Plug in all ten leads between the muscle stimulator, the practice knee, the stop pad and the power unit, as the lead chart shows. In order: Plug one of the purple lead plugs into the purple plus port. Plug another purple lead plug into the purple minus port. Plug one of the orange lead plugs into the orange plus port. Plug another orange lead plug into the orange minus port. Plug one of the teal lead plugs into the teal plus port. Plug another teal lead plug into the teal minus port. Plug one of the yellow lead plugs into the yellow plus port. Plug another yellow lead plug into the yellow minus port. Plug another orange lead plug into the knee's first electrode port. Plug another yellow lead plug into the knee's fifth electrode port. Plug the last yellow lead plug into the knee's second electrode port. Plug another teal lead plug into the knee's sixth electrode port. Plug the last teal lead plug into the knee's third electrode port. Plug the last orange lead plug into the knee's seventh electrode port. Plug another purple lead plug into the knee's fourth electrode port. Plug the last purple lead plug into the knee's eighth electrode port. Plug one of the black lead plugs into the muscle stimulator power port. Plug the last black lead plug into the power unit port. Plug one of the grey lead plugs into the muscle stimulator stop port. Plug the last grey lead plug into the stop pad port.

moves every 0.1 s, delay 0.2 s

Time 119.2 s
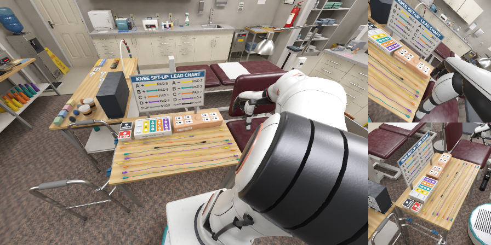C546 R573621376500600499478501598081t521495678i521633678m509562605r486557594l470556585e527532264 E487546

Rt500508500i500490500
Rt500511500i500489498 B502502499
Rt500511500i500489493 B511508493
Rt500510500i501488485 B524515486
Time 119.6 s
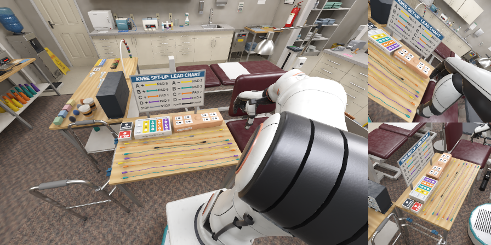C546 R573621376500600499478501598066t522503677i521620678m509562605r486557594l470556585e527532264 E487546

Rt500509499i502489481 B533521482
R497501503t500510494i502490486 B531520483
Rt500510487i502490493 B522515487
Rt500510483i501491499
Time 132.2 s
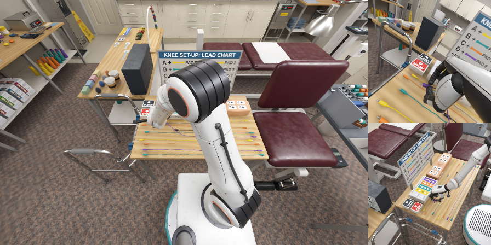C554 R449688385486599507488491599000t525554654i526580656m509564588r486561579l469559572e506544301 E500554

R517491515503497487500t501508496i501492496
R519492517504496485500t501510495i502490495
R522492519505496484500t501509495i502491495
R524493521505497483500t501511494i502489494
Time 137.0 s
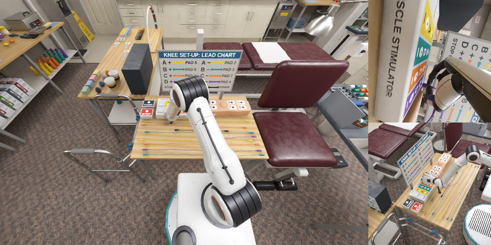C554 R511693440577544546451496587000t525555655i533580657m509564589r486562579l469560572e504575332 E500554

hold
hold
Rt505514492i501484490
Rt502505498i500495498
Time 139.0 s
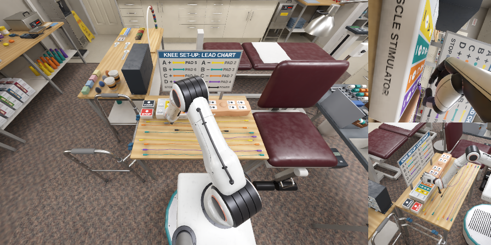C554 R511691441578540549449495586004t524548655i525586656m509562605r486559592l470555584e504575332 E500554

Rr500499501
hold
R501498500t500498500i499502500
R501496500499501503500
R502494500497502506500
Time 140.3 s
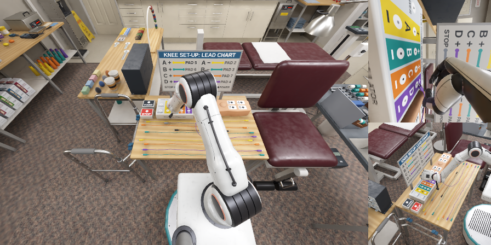C554 R512692442568564536459492591007t524546655i525587657m509562606r486557594l470555584e510568330 E500554

R501501499
hold
hold
hold
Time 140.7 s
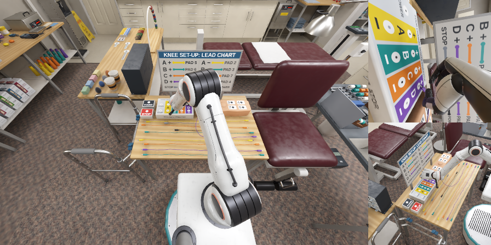C554 R512694442562572532462492592007t524546655i525587657m509562606r486557594l470555584e512567330 E500554

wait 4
R505503500
R508507501
R509509502
R508509503
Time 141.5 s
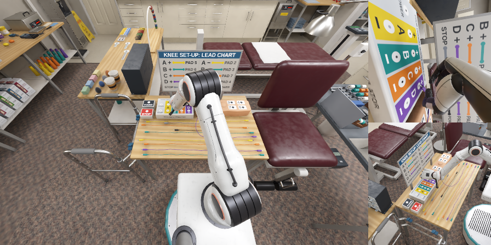C554 R513695442562572532462491592007t524546655i525587657m509562606r486557594l470555584e513567331 E500554

R507508502
R507507501
hold
R502500500
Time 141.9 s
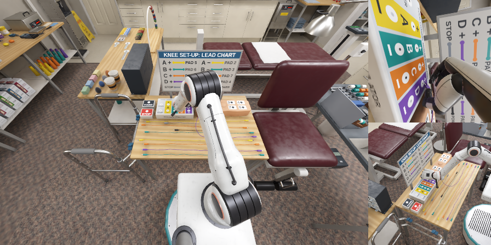C555 R516699444562572532462492592007t524546655i525587657m509562606r486557594l470555584e514570333 E500554

hold
R501499499500501500500
hold
Ri501500500
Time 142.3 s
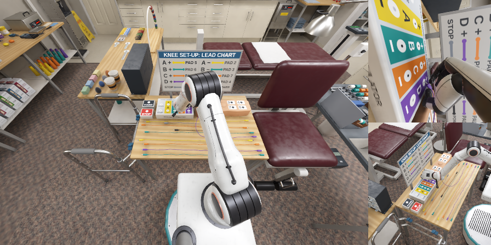C554 R517700444562572532462491592007t524546655i525587657m509562606r486557594l470555584e514571334 E500554

Rt500503500i501497500
Rt500506500i501495500
Rt500505500i500495500
Rt500503500i500495500
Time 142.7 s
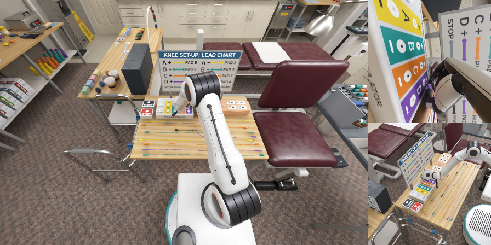C554 R517700444562572531463492592007t524547655i526587657m509562606r486557594l470555584e514571334 E500554

Rt500502500i500495500
Rt500503500i500498500
Rt500500499i500499499m500500499
Rt501502498i501497498m500500496r500500496l500501497
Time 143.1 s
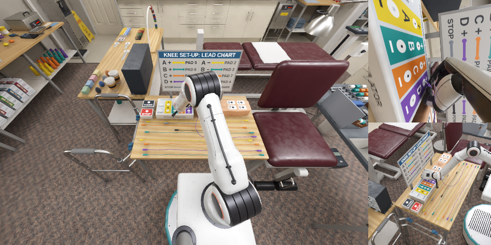C554 R517700444562572531463492592000t524551655i526582657m509562605r486557594l470555584e514571334 E500554

Rt501501498m500499495l501500496
Rt501503498i501496498m500500495r500500496l501500496
Rt500503499m500500495r500500496l501501496
Rm500500496r500500496l501501496
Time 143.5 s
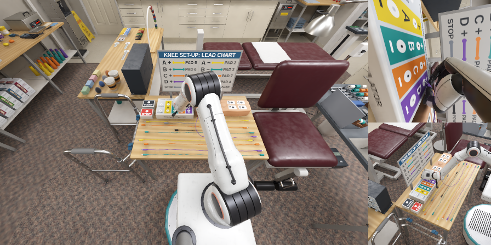C555 R517700444562572531463492592000t525551654i526581656m509561601r486557590l470556581e514571334 E500554

Ri500497499m500500496r500501496l500501497
R500498499t500504498i500496498m500500496r500501496l500501497
R494493497499500501500t501508497i501492497m500501496
R486489494498501503500t501511496i501490495m500501497r499501497l500501498
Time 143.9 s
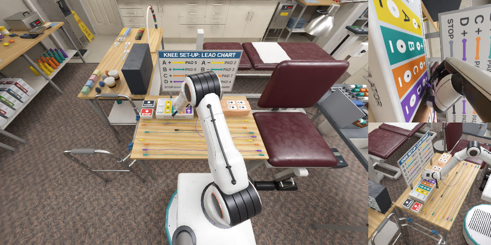C555 R517700444562572531463492592000t524552654i526580656m509562596r486558586l470557577e514571334 E500554

R479489491497501504500i502490495m500501497r499501497l500501498
R476493489496502505500t501511495i502489494m500501497r499501497l500501498
R474495489496502505500m500501497r500502498l500501498
R473497489496502505500r500502498
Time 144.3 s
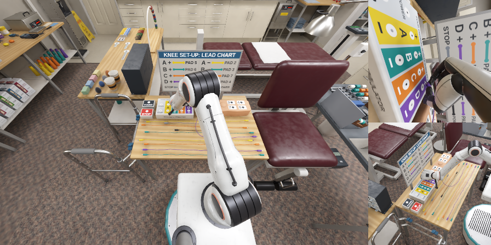C554 R511697442560575529464493593000t524552654i526580657m509563592r486559582l470558574e512568331 E500554

R474499489496502505500
R474501489496502506500
R476503490495503507500
R479505491495503507500
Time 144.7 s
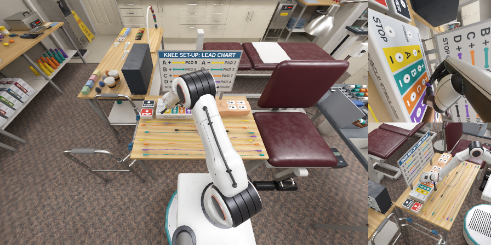C554 R499697437555581523467496594000t524552654i526580657m509564589r486560580l469559573e508567328 E500554

R487508494
R494509496
R498506498
R500501499500500501500
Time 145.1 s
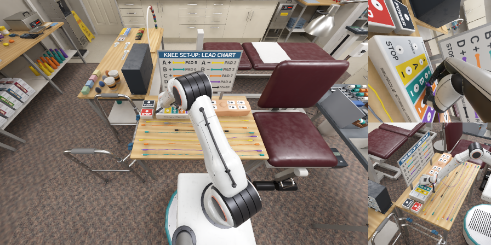C554 R490700433549586516471499596000t524552654i526580657m509564589r486561580l469559572e505568327 E500554

hold
hold
hold
hold
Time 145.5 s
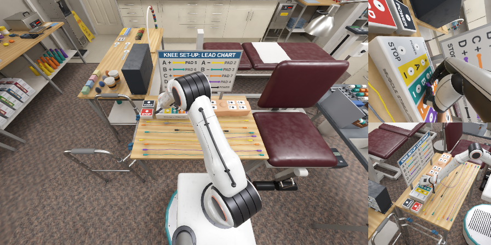C554 R489701433548586516471499596000t524552654i526580656m509564589r486561580l469559572e505569328 E500554

hold
hold
Rt500506497i501494497
Rt500501500i500499500
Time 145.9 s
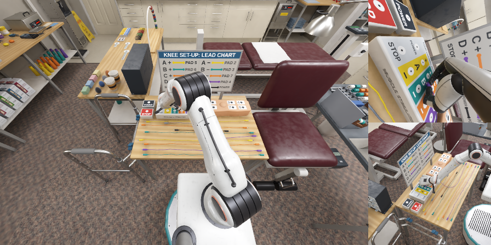C554 R489701433548586516471499596000t524552654i526580656m509564589r486561580l469559572e505568328 E500554

Rt500499500i500501500
Rt500498500i500502500
Rt500498500i499503500
Rt500497500i499503500
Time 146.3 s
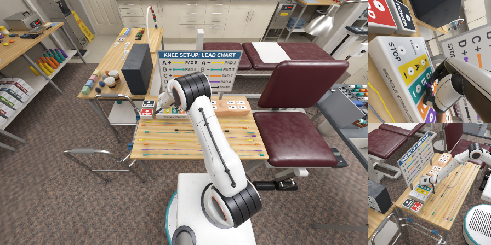C554 R489701433548586516471499596000t524551655i526580656m509564589r486561580l469559572e505568328 E500554

Rt500496500i499505501
Rt500496500
Rt501496500i499504501
Ri499503501
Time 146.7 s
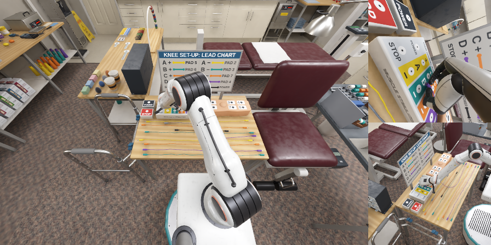C554 R489701433548586516471499596004t524548654i525584656m509564589r486561580l469559572e505568328 E500554

R501496499
R502488499502500500500
R502484499504500501500t500502500i500501500m500499503r501499502l500499502
R503488499506499503500i500499500m500499508l500497504
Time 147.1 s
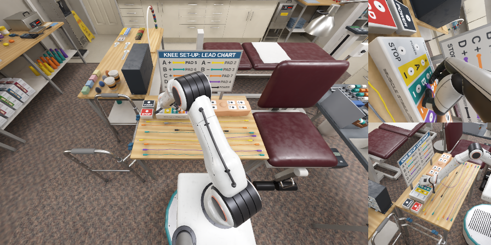C555 R489700433548586516471498596009t525545654i525587657m509564589r486561580l469559572e505568328 E500554

R503493499507498504500m500499508r500497509l500497508
R503496498507498505500m500500509r499498506l501499505
R502496498507497507500m500499507l501500503
R503496498507497508500m500499507r500500503l501500502
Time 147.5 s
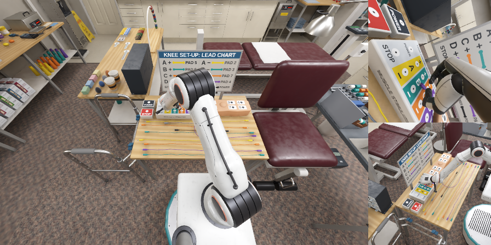C554 R489696433543587525469488594006t525547654i525586657m509562597r487558586l469556578e506564325 E500554

R504496498506497509500m500500503
R504496499505497510500m500500503r500500503l500500502
R504497499503497511500r500500503l500500503
R505497499502497512500r500500503
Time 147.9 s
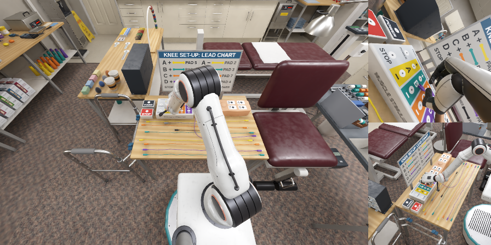C554 R489694433531588535467475591005t525547654i525586657m509561604r486557590l469556581e510561324 E500554

R505496500502497512500r500500503
R505497500501497512500l501500501
R505498499500497513500
R506498499499497514500
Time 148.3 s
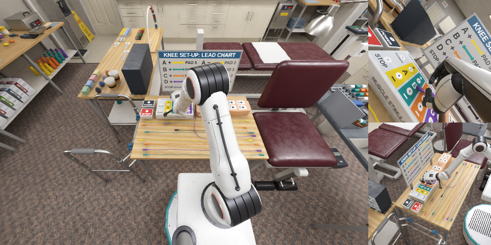C554 R490693433516591539468467589005t525547654i525586657m509561605r486557593l469556584e515559325 E500554

R506498500498498514500
R507498501496498514500
R506499500496497513500
R506499500495497513500
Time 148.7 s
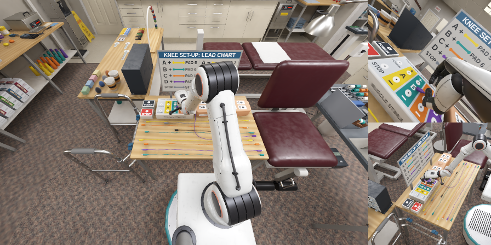C554 R490693433497592538471463588005t525547654i525586657m509561605r486557594l470556584e521559326 E500554

R506499500494497513500
R506498501494497512500
R506498501493497511500
R505498501493496510500
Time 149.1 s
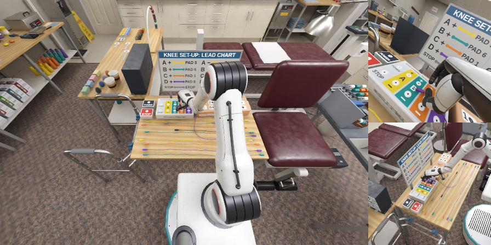C554 R491693433476593529475465590005t525547654i525586657m509561605r486557594l470556584e528560328 E500554

R505499501492496509500
R505500501491497508500
R505498501491497507500
R505498501491497505500
